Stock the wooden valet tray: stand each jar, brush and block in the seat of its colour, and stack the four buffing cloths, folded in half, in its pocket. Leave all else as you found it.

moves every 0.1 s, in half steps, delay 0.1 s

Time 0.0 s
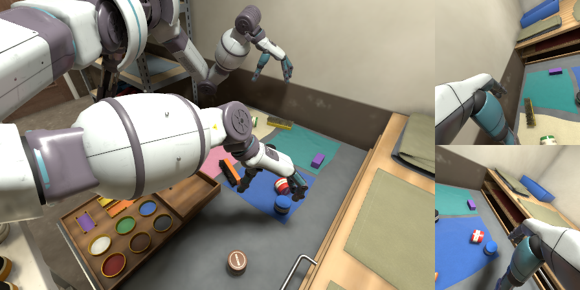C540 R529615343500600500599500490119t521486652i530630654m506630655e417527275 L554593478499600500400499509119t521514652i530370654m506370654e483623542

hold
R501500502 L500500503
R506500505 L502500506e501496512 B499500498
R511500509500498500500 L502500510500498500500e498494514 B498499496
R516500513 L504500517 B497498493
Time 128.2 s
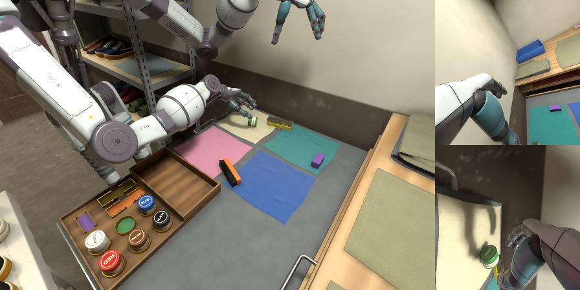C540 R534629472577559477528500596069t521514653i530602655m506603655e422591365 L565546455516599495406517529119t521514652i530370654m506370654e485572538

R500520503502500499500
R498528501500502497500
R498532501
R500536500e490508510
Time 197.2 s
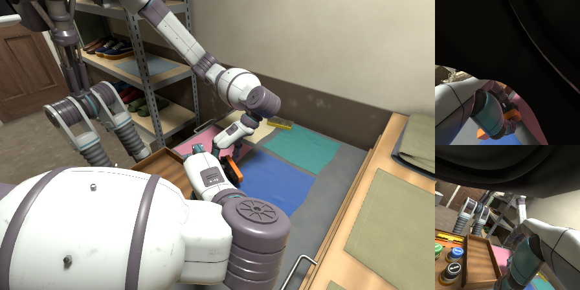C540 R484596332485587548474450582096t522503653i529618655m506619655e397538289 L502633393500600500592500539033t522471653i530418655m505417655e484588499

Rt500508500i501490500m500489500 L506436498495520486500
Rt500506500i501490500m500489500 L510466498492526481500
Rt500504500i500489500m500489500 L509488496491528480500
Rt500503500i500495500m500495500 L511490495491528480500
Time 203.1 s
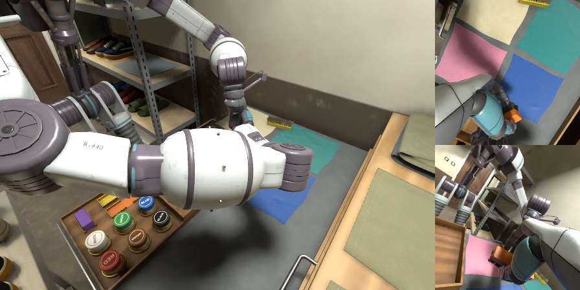C540 R511611377485587548474450582037t522528653i530586655m506585655e426549312 L521614386527550418517413453033t522471653i530418655m505417655e498565527

Rt500505500i500495500m500494500
Rt500500499i500495500m500499500
Ri500495500m500500499
Rt500505499i500498499m500497498
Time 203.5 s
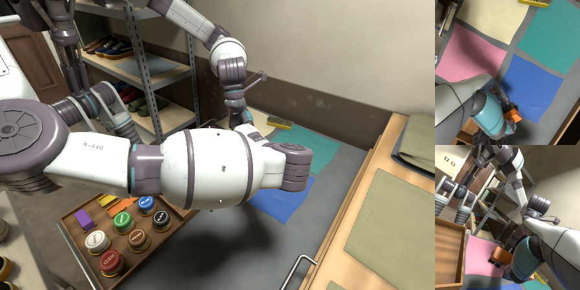C540 R511610377485587548473450582032t521529653i530581655m506582655e426549312 L521614386527550418517413453033t522471653i530418655m505417655e498565527

Rt501513498i500496498m500494498
Rt501519496i500492497m500493498
Rt501518496i500490497m500492498
hold
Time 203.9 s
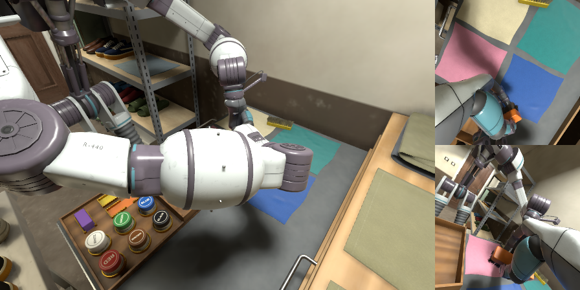C540 R511610377485587548473450582029t522532653i530581654m506581655e426549312 L521614386527550418517413453034t522471653i530418655m506417655e498565527

hold
Lt500492499i500505499m501503499
Lt500501500i500501500m500501500
Li500499500m500499500
hold
L500500500t500500499i500499500m500499500
Lt500501500i500499500m500499500
Lt500505500i500495500m500494500
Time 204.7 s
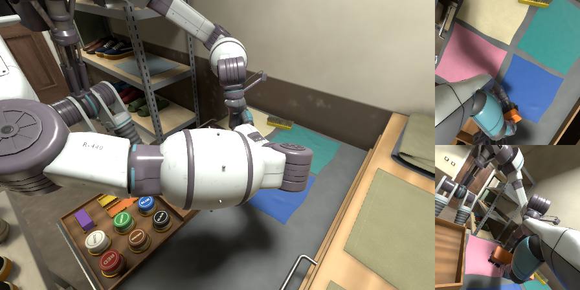C540 R511610377485587548474450582029t522532653i530581654m506581655e426549312 L521614386527550418517413453037t522473653i530416655m506415655e498565527

Lt500508500i500488499m500491499
Lt500509500i500488499m500489499
Lm500492500
Lt500502500i500497500
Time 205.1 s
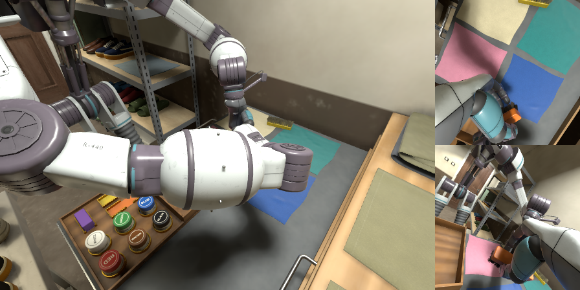C540 R511611377485587548474450582029t522532653i530581654m506581655e426549312 L521614386527550418517413453056t522481653i530404654m505405654e498565527

hold
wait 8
R496498498
R488498496
R471500491
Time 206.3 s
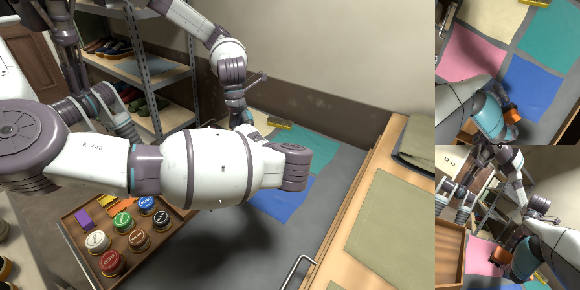C540 R511610377485587547474450583029t522532653i530581654m506581655e426549312 L521614386527550418517413453059t522482653i530403654m505402655e498565527

R451500486
R433500478499498498500e439498455
R420500476497496500500e432492448
R412502476494494499500e430488449
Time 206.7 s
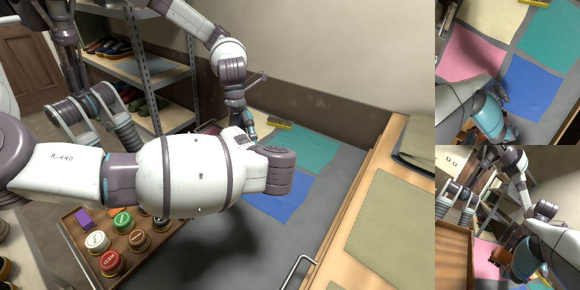C540 R500610374485587546473451583029t522532653i530581654m506581655e417550306 L521614386527550418517413453059t522482653i530403654m505402655e498565527

R409504478490490497500e434486454
R410502480489486495500e439480458 L502494499
R409504481487482495500 L502488499
R409506481484480494500 L505474497501498504500
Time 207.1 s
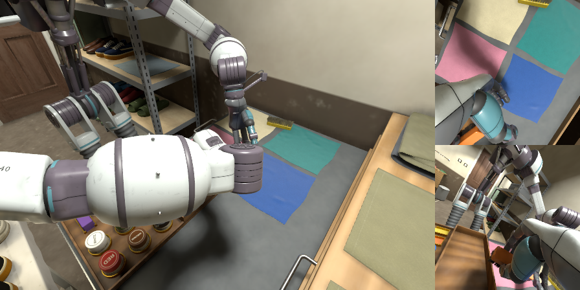C540 R482611369485591539465458584029t522532653i530581654m506581655e404546296 L521613386527550418517413453059t522482653i530403654m505402655e498565527

R410504483484480494500 L511452495500494507500
R410504483484480494500 L514432492500492507500
R407506482485482493500e442474470 L518418490500492510500e522482480
R407504482484482491500e442470470 L518410487501492512500
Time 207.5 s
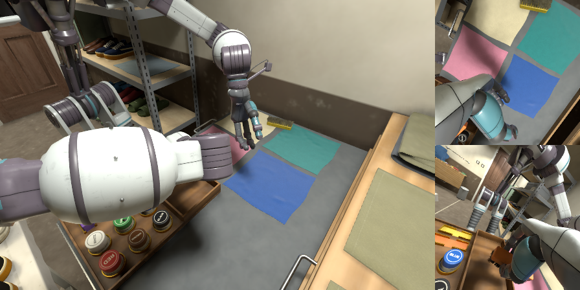C540 R464613365485595526452470583029t522532653i530581654m506581655e392543289 L523603385528551419523414454059t522482653i530403654m505402655e501562525

R406504480484480491500e440472474 L521404488501492512500
R407506482486480490500e440476476 L518406487501492512500
R409506481487482492500 L519406489499490513500
R410506483487482492500 L520406486499490513500
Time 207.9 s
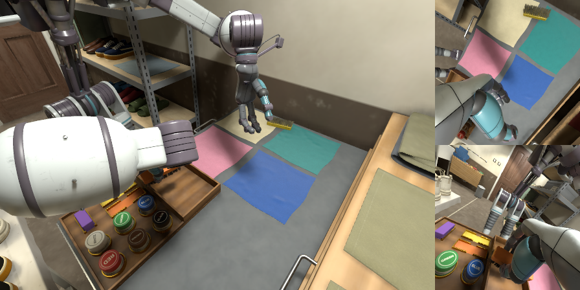C540 R446614361490598515440482578029t522532653i530581654m506581655e379537283 L527584383528554421533417455059t522482653i530403654m505402655e506557520

R410508483486482490500 L521404488499490513500
R411518484488482489500 L521404488499492513500
R413534487489484491500 L518406487501492512500
R425546491491488494500e451496496 L520406486501492512500
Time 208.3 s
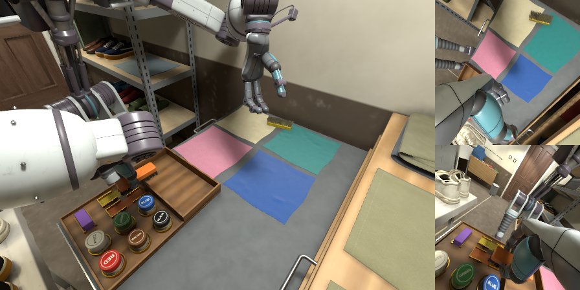C540 R428617357497600505430494571029t522532653i530581654m506581655e365533280 L531565381529556422543420458059t522482653i530403654m505402655e512551513

R441550495494492495500e466500500 L519406489501492512500
R460544499496494498500 L521406488499490513500
R473530499497496500500 L521406488499490513500
R486516500499498498500 L519412489500492510500
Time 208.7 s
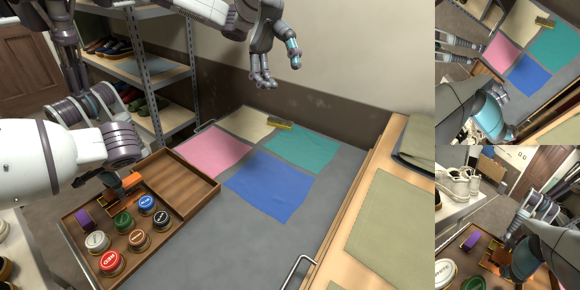C540 R417627356499600500426499567029t522532653i530581654m506581655e357533279 L535547379529559425552424461059t522482653i530403654m505402655e518544505

L516424491499494508500e523446477
L513442494500494507500e520444493
L508460497e515458497
L504480499500498503500e507482495
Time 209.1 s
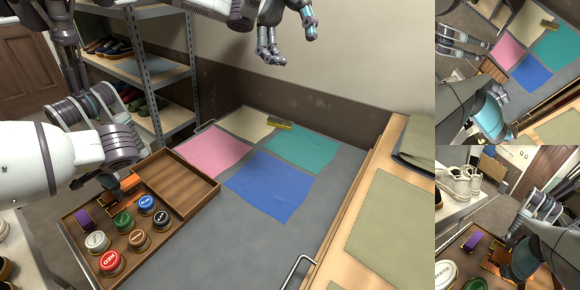C540 R416628356500600500426500567029t522532653i530581654m506581655e356534280 L538532377529561426558427463059t522482653i530403654m505402655e523533499

hold
hold
L500500500
L500500500
R500500500
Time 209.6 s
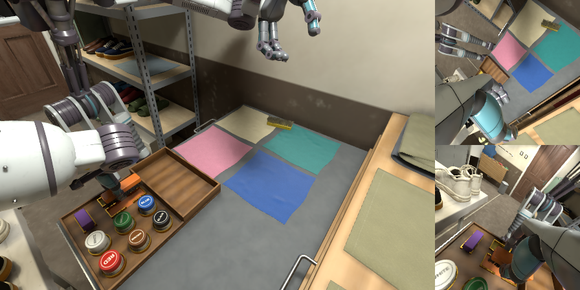C540 R416628356500600500426500567029t522532653i530581654m506581655e356534280 L538531377529561426559428464059t522482653i530403654m505402655e523531499

R499502498
R498504497
R497506495
R495508496
R496508498
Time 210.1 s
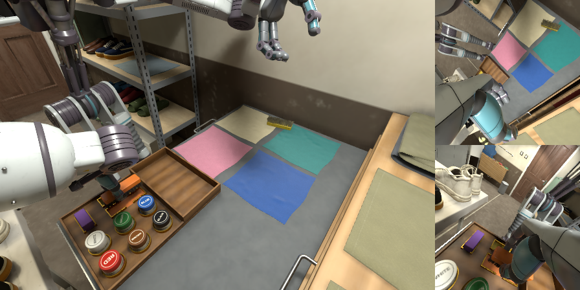C540 R415628355500600500426500567029t522532653i530581654m506581655e355534280 L538531377529560426559427464059t522482653i530403654m505402655e523531499

R496510498
R499510498
R500512500
R502510499
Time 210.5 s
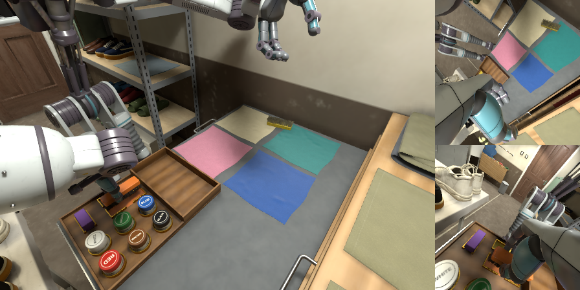C540 R415631355500600500426500567029t522532653i530581654m506581655e355534280 L538531377529560426559427464059t522482653i530403654m505402655e523531499

R500510500
R500510500
R500512500
R500512500
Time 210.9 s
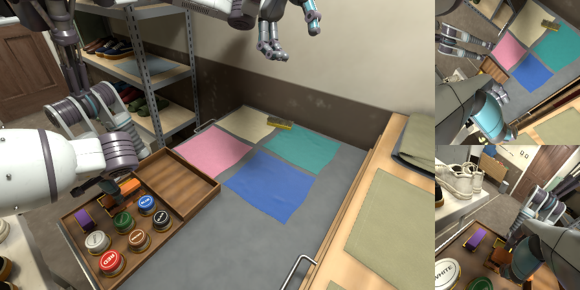C540 R415633355500600500426500567029t522532653i530581654m506581655e355535280 L538531377529560426559427464059t522482653i530403654m505402655e523531499

R500512500
R500510500
R500510500
R500512500
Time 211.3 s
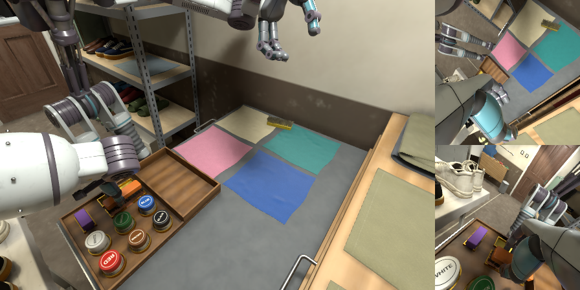C540 R415635355500600500426500567029t522532653i530581654m506581655e356536281 L538531377529560426559427464059t522482653i530403654m505402655e523531499

R500512500
R500510500
R500510500t499517496
R500512500
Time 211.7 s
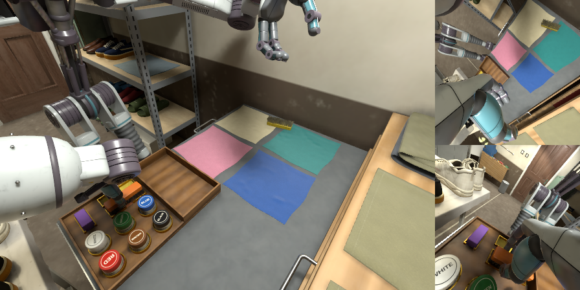C540 R415637355500600500426500567029t522532653i530581654m506581655e356538281 L538531377529560426559427464059t522482653i530403654m505402655e523531499

R500500500
hold
hold
hold
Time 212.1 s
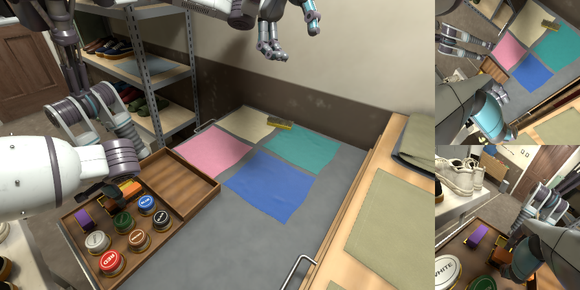C540 R415637355500600500426500567029t521532653i530581654m506581655e356538281 L538531377529560426559427464059t522482653i530403654m505402655e523531499

R500498500
hold
hold
R500500500503500505500t502517496
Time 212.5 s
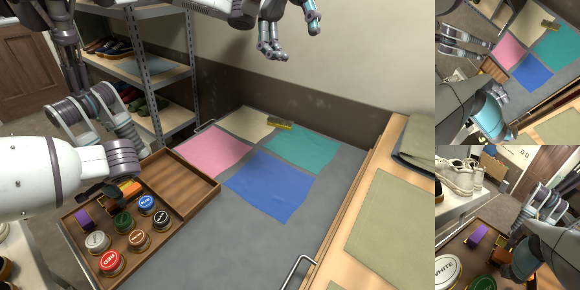C540 R415637355500600500426500567029t521532653i530581654m506581655e356538281 L538531377529560426559427464059t522482653i530403654m505402655e523531499

R500498500507500507500
R500498500509500509500
R500500500507500507500
R500504500505500507500
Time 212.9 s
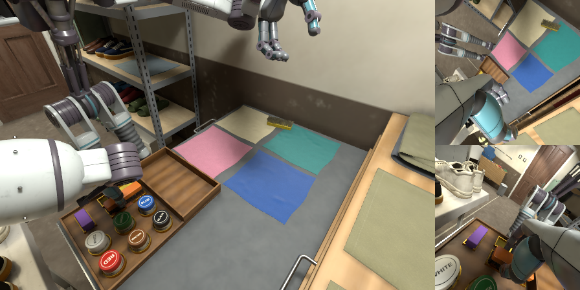C540 R415637355496600504426495567029t521532653i530581654m506581655e357538281 L538531377529560426559427464059t522482653i530403654m505402655e523531499

R500506500
R500506500
R500508500
R500508500
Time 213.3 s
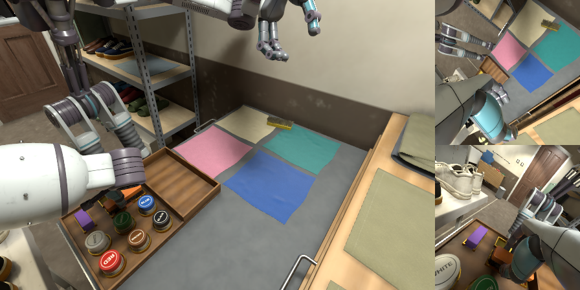C540 R415638355493600506426491567029t521532653i530581654m506581655e358539282 L538531377529560426559427464059t522482653i530403654m505402655e523531499

R500508500
R500506500
R500506500
R498506501
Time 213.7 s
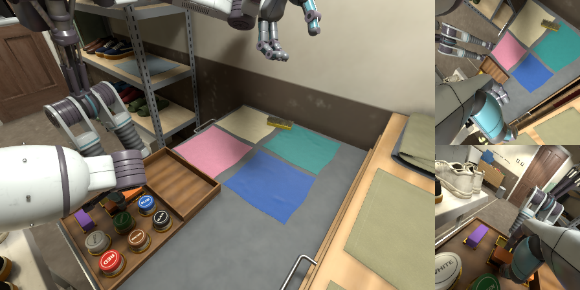C540 R415640355493600506426491567029t521532653i530581654m506581655e358540282 L538531377529560426559427464059t522482653i530403654m505402655e523531499

R500506500
R500500500
hold
hold
hold
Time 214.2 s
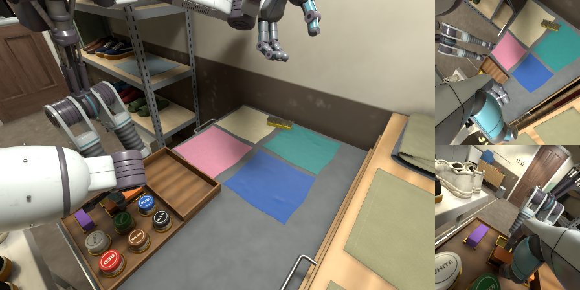C540 R415640355494600506426491567029t521532653i530581654m506581655e358540282 L538531377529560426559427464059t522482653i530403654m505402655e523531499

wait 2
Rt501516497i499491498
Rt501508499i499496499m500497499
Rt500499500i501500500m500499500
Ri501500500m500501500
Ri500501500
Rt500500499i500501500m500501500
Rt500499500i500502500m500502500
Rt500495500i500506500m500506500
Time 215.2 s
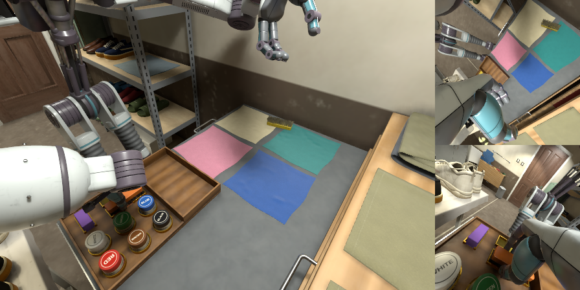C540 R415640355494600506426491567033t521529653i530583654m506583655e358540282 L538531377529560426559427464059t522482653i530403654m505402655e523531499

Rt500495500m500507499
Rt500497500
Rt500501500i500502500m500502500
hold
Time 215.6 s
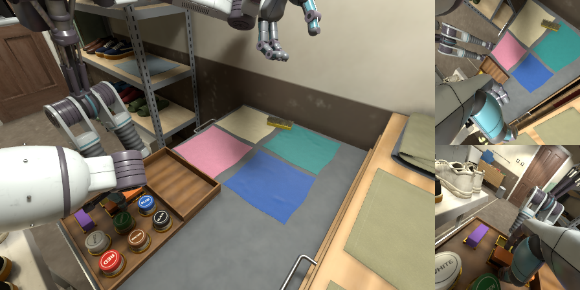C540 R415640355494600506426491567043t521526653i530589654m506590655e358540282 L538531377529560426559427464059t522482653i530403654m505402655e523531499

hold
R500490500t500498500i500503500m500502500
R500476500t500497500m500503500
R505454504
R511438509499502498500
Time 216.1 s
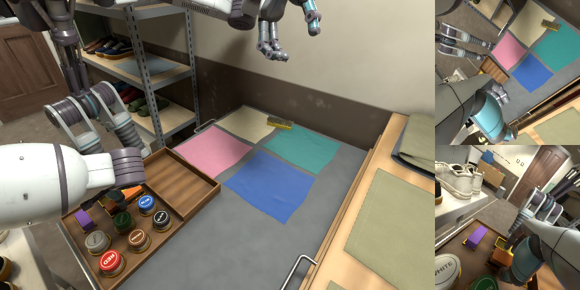C540 R415637355494600506426491567047t521525653i530592655m506592655e358539282 L538531377529560426559427464059t522482653i530403654m505402655e523531499

R529426521498504497500
R546424534498508497500
R564436550498512497500e553496499
R573454559500514497500e565504506
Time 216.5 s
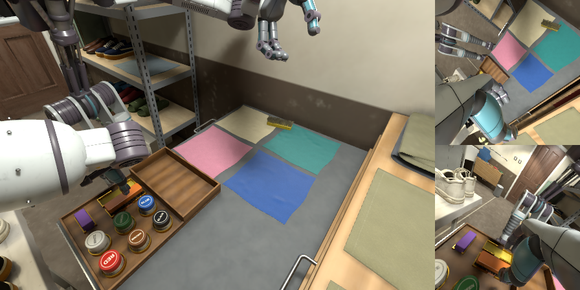C540 R421622360496600504429494570048t521524653i530592655m506593655e359536281 L538531377529560426559427464059t522482653i530403654m505402655e523531499

R579476564502518496500e567516512
R579490564504520495500
R577500568504522492500
R578502570504522492500
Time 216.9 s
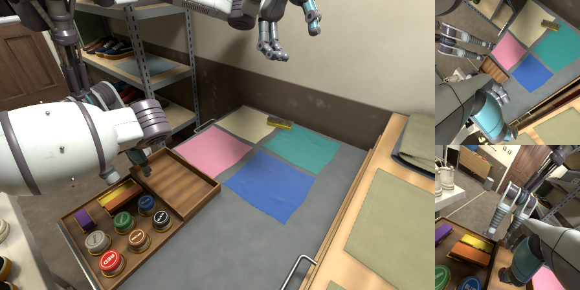C540 R437618373499600505438495578048t521524653i530592655m506593655e373538283 L538531377529561426559428464059t522482653i530403654m505402655e523531499

R580502569504524492500e559528525
R580504569504524492500e559526525
R581504568504524492500e557526529
R580502569503522490500
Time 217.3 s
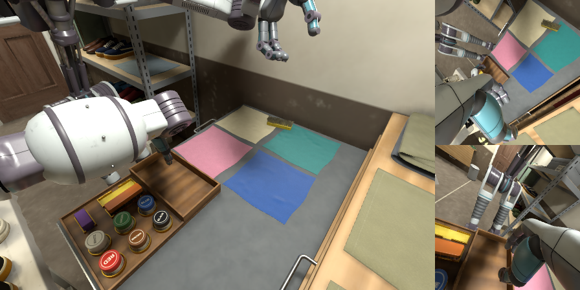C540 R453618387504600507451496587048t521524653i530592655m506593655e385544288 L538531377529561426559428464059t522482653i530403654m505402655e524531499

R580502569503522490500
R578504570501522492500
R580504569501524492500e558524538
R581502570501524492500e556520539
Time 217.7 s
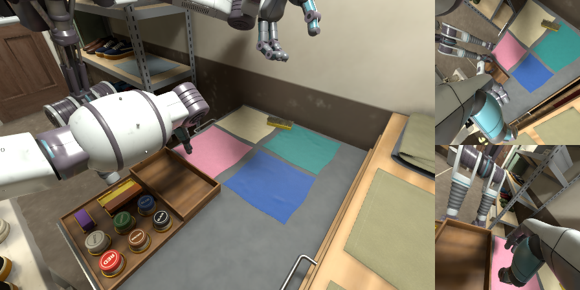C540 R469618401510599507464497593048t521524653i530592655m506593655e397550295 L538531377529560426559427464059t522482653i530403654m505402655e523531499

R580504569503524490500e556522542
R579504572503522490500
R578504570500522490500
R581502570500522490500
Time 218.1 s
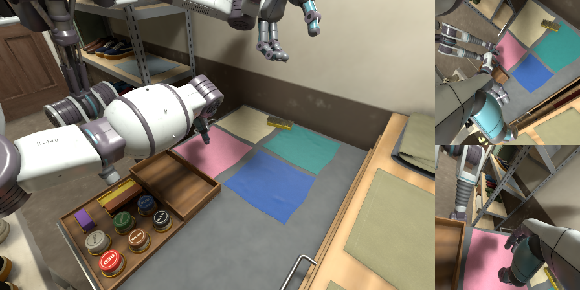C540 R485619415515599506479497598048t521524653i530592655m506593655e409555303 L538531377529561426559428464059t522482653i530403654m505402655e524531499

R580504569500524490500
R578506570500524490500
R578504570499524491500e556514559
R581502570499522491500e556510563
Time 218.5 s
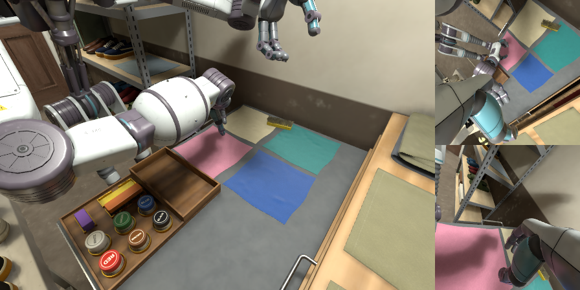C540 R501619429521598503495498600048t521524653i530592655m506593655e420559314 L538531377529561426559428464059t522482653i530403654m505402655e524531499

R583502569499522491500e554512567
R579504572499522491500e549518571
R579504572498524490500e549518573
R581502570498524490500e547516577
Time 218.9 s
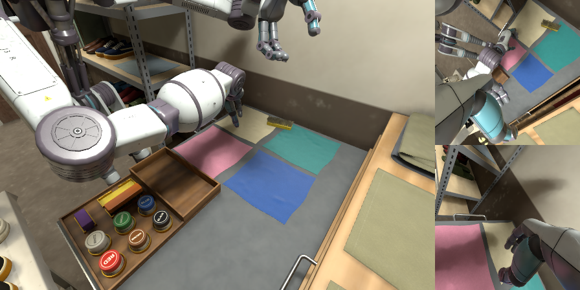C540 R517619443525597498510499599048t521524653i530592655m506593655e432561328 L538531377529561426559428464059t522482653i530403654m505402655e523531499

R581502570498524490500e546512583
R581504570498522490500
R581506570496522491500
R581510570497522492500e552492588
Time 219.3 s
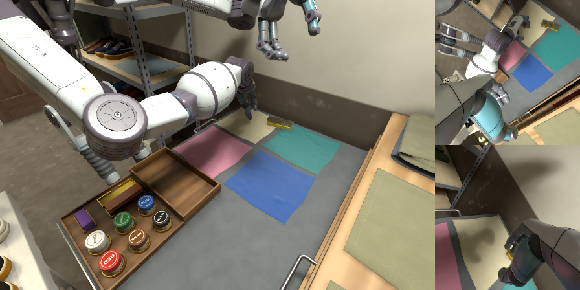C540 R534619457529595493526500597048t521524653i530592655m506593655e442563344 L538531377529560426559427464059t522482653i530403654m505402655e523531499

R581516570497520492500e555476586
R580524566497518492500e547480592
R569530557499516496500e531494590
R558534548500512497500
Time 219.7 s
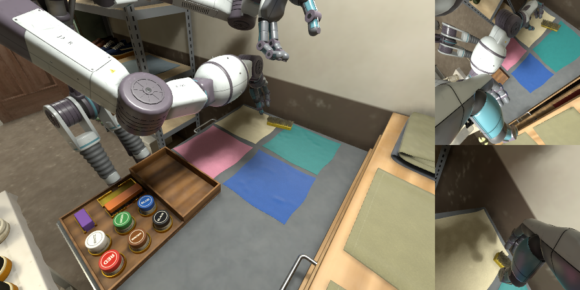C540 R550623470530594487539500592048t521524653i530592655m506593655e452560363 L538531377529560426559427464059t522482653i530403654m505402655e523531499

R541526530
R525516519499504496500
R512510506
hold
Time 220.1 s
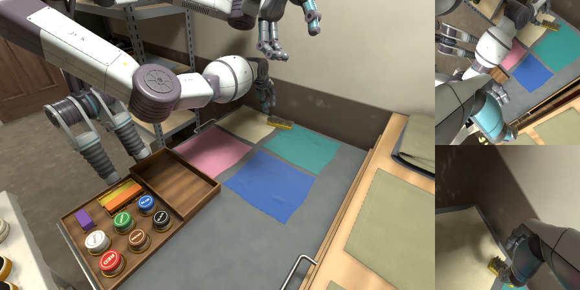C540 R557627476530594485543500590048t521524653i530592655m506593655e456560376 L538531377529560426559427464059t522482653i530403654m505402655e523531499

hold
R500500497500500500500
hold
hold
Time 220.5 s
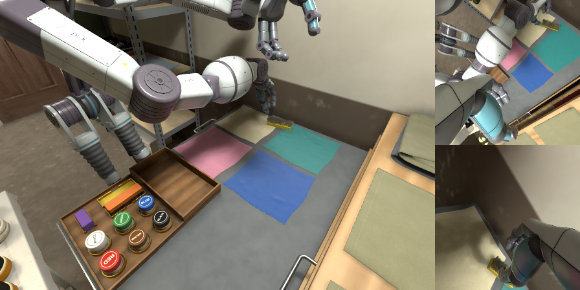C540 R557627476531594485543500590048t521524653i530592655m506593655e456560377 L538531377529560426559427464059t522482653i530403654m505402655e523531499

R502506499t500498500i500502500m500502499
R504510499
R506516498m500501500
R508522497
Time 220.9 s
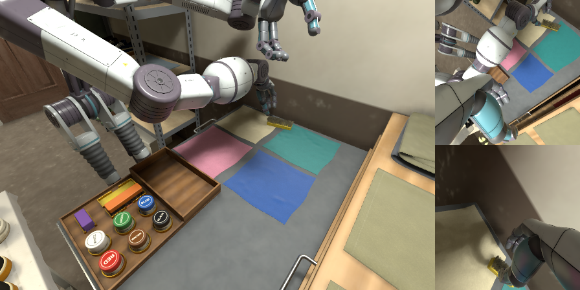C540 R558629476531594485544500590051t521522653i530594655m506594654e456560377 L538531377529560426559427464059t522482653i530403654m505402655e523531499

R510534493
R511540492
R514542492
R513542494
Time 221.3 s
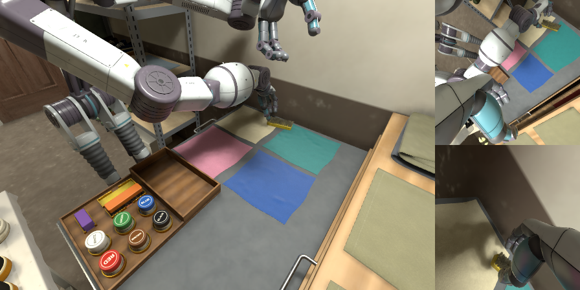C540 R560635475531594485544500590052t521522653i530594655m506594655e455562380 L538531377529560426559427464059t522482653i530403654m505402655e523531499

R513538494
R508532494
R507520495
R503512498
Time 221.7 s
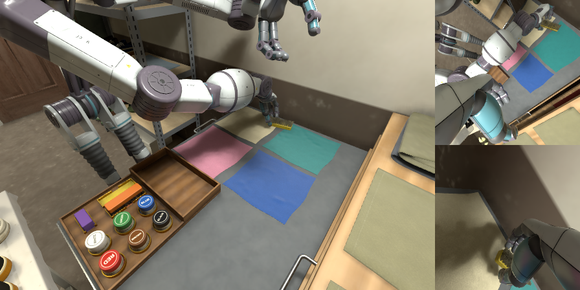C540 R562642474531594485543500590052t521522653i530594655m506594655e454563384 L538531377529560426559427464059t522482653i530403654m505402655e523531499

hold
hold
hold
Rt500504500i500497500m500496500
Rt500505500i500495500m500495500
